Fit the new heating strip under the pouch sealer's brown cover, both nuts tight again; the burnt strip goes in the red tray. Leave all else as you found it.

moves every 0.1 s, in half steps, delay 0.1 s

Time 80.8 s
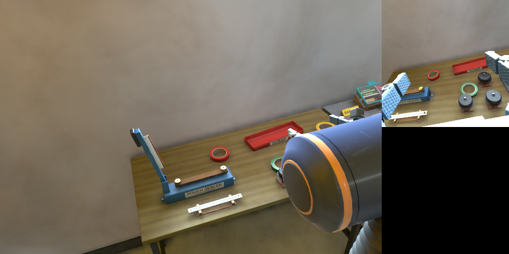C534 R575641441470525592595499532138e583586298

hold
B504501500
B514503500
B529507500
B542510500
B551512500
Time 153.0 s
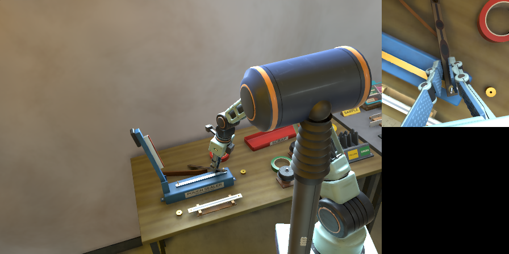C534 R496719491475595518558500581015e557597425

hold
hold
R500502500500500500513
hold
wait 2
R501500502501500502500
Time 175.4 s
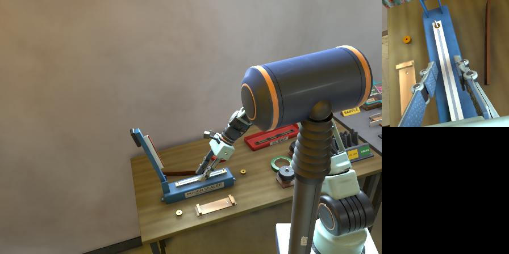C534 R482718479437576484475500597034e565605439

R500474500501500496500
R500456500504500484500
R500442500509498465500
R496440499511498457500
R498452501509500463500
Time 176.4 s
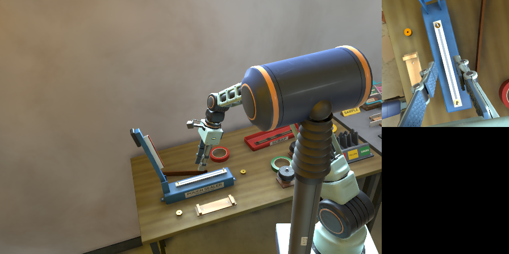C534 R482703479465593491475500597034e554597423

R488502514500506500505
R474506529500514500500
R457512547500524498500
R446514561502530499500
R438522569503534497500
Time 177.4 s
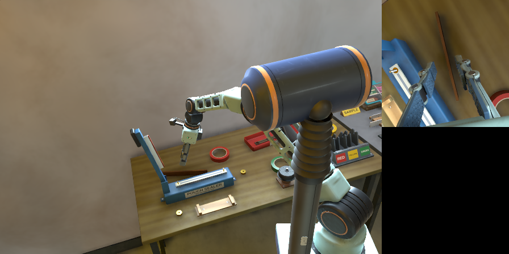C534 R460715503467594502507501600039e534620437

R491516512
hold
R500500500
hold
R500504498
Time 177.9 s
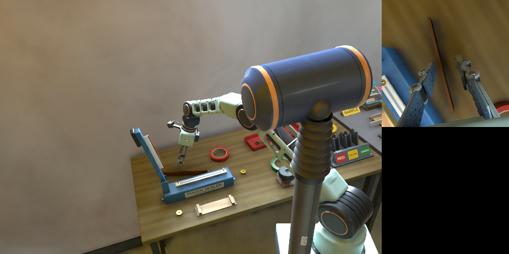C534 R458718505466594502507500600039e533622438

R499518496
R498534491
R500540494
R500536498
R501526504
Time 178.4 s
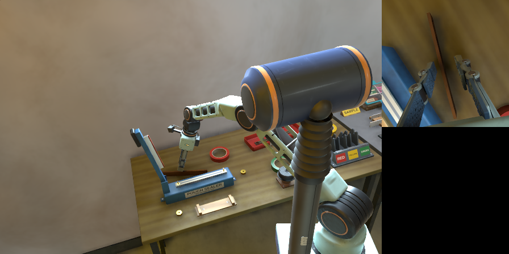C534 R458724504466594502507500600039e532623439

R501514511
R501504515
R501500515
R501498515
R501492513
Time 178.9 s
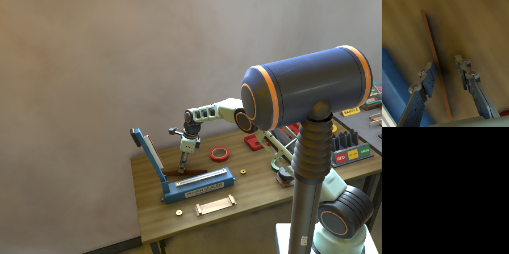C534 R458728507466594502507500600039e531627441

R501476502
R500462492
R499458487
R499466487
R500480492
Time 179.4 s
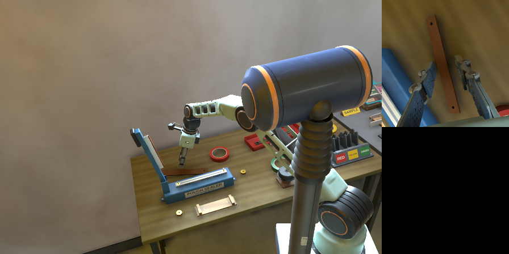C534 R458721506466594503507500600039e532624440

hold
R500500500
hold
R500502500
R498520500
R498540500
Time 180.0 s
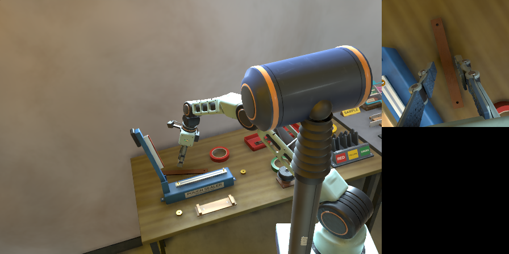C534 R458719505466594503507500600039e533622438

R498552500
R500552500
R500544498
R500532498
R500516500
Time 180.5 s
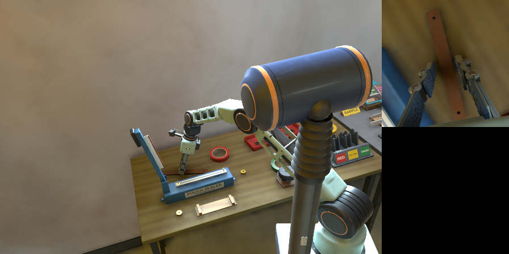C534 R458732505466594502507500600039e531628441

hold
R500500500
hold
R500500500500500500472
hold
hold
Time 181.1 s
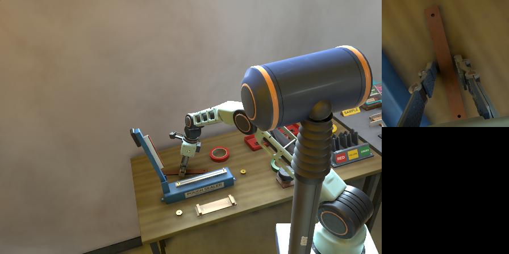C534 R458733505466594503507500600036e531628441

hold
hold
hold
hold
R500492500
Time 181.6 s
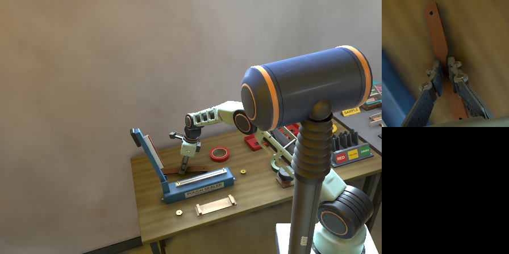C534 R458733505466594503507500600012e531628441

R500484500
R500470500
R500462500
R500454500
R500452500
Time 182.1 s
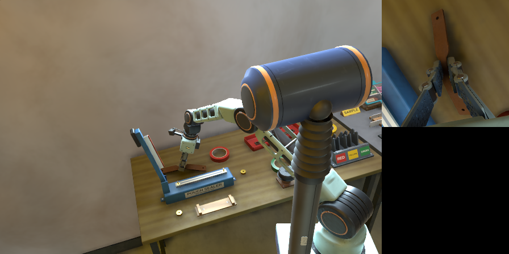C534 R458726505466594503507500600012e532624439

R500452502
R500458500
R500464500
R500472500
R500476500
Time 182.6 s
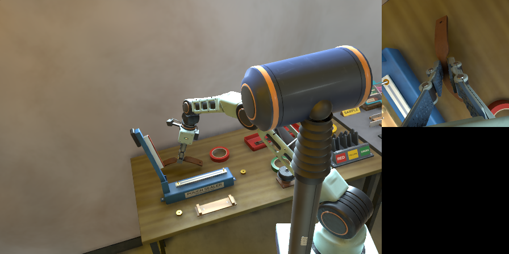C534 R458715505466594503507500600012e533621438

R500476500
R500476500
R500476498
R503474495500498500500
R509474488500496500500
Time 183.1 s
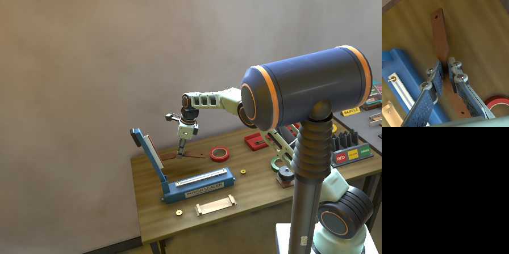C534 R458708505466594503507500600012e534619436

R518474478500492500500
R526474469500490500500
R531474465500488500500
R537478460498486500500
R540482454498484500500
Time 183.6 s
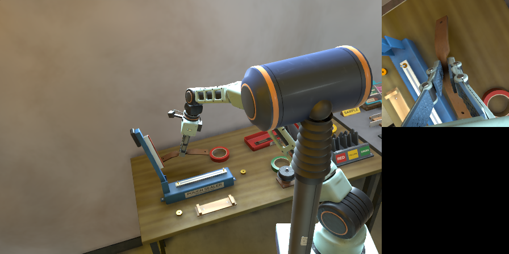C534 R464701498466594500498499600012e541608430

R541484452498482500500
R541486452498482500500
R540490454498484500500
R536494455500486500500
R532498463500488500500
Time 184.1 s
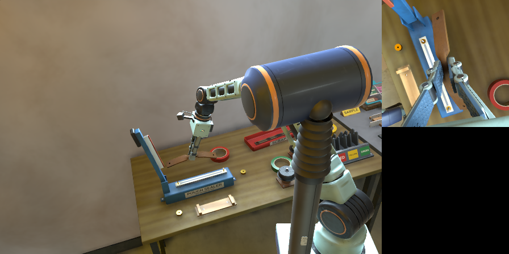C534 R474697486466594495484500599012e548600424

R526500471498490500500
R518500478498492500500
R510500486
R505500495499498498500
hold
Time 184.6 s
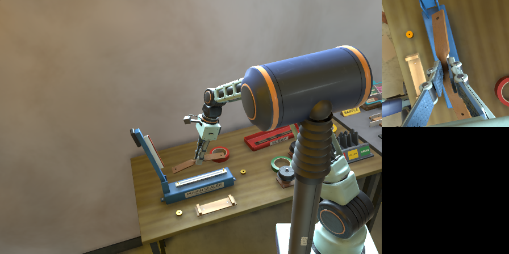C534 R481697478466594492476499597012e553595420

hold
hold
R500512500
R500524500
R500536500
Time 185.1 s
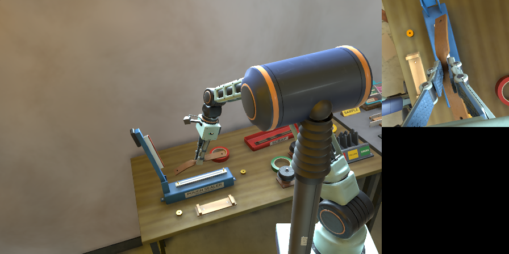C534 R481698479467594492476500597012e553596421

R500542498
R500544500
R500542500
R500532500
R500522500
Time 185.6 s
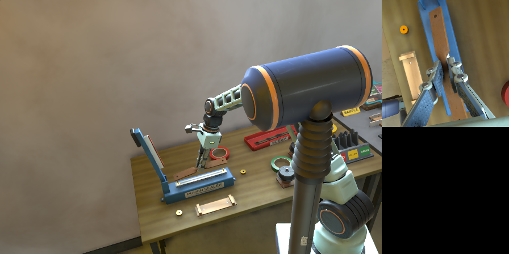C534 R481708479467594491476500597012e551599424

R502516500
R500516500
R500516500
R500516500
R500512500
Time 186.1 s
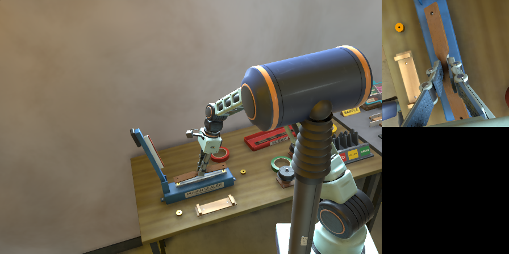C534 R481714479467594491476500597012e550600426

R500510500
hold
hold
hold
hold
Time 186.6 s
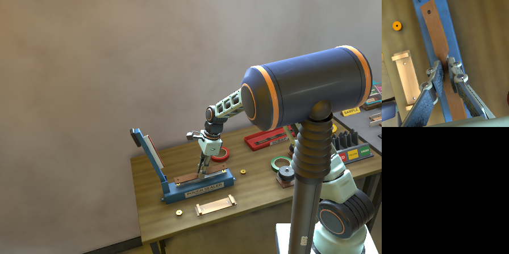C534 R481716479467594491476500597012e549601427

hold
R500500498
R501500496
hold
hold
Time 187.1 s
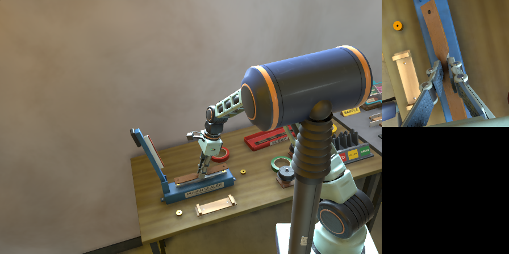C534 R481716478467594492476500597012e549601427

hold
R500500502
hold
R499500504
R499500504
hold
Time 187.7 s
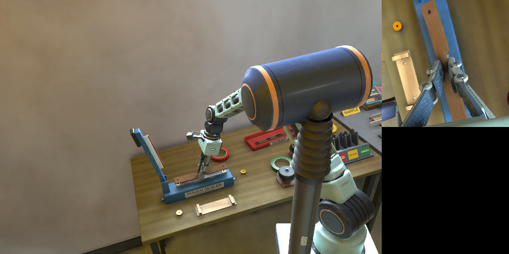C534 R481716479467594492476500597012e549601427

hold
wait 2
R500500498
R501500496
R501500496
R501500496
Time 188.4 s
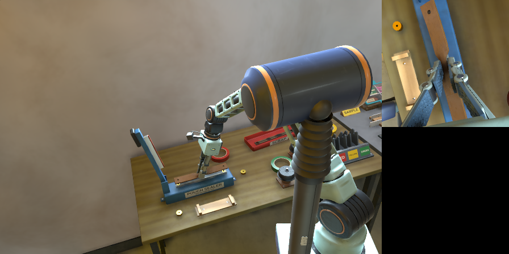C534 R481716478467594492476500597012e549601427

R501500496
hold
hold
hold
R500500500500498500525
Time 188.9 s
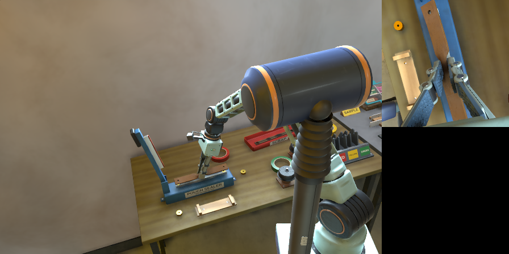C534 R481716478467594492476500597012e549601427

hold
hold
hold
hold
hold
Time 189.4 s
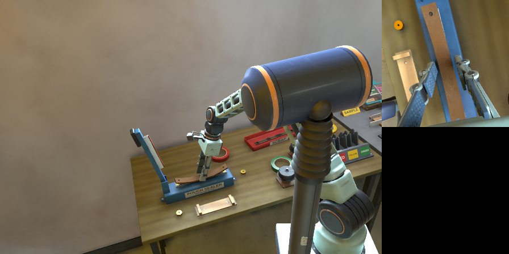C534 R481716478467594491475500597038e550601427

R500492500
R500478500
R500460502500500502500
R499446504499500504500
R501446504499500504500
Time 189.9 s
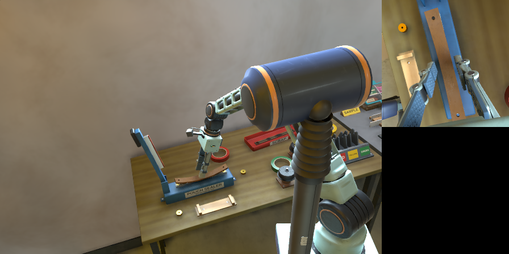C534 R481708478466593491475500597038e552598424

R501456502499500504500
R500472502
hold
hold
hold
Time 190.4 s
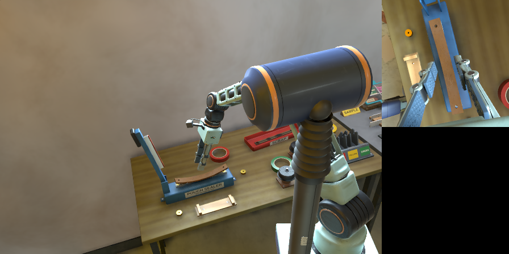C534 R481701479464593491475500597038e553596422

hold
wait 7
R500514498
R502532499500500498500
R502544499501502496500
R502548499501502496500
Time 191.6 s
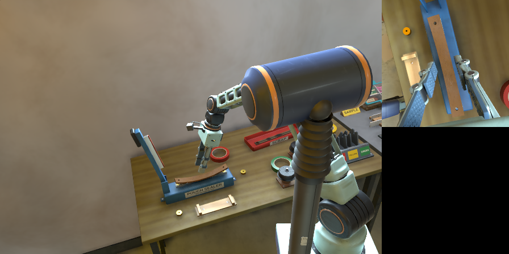C534 R481707478465593491475500597038e552598424

R500542498501500496500
R500534500
R500526500
R502522500
hold
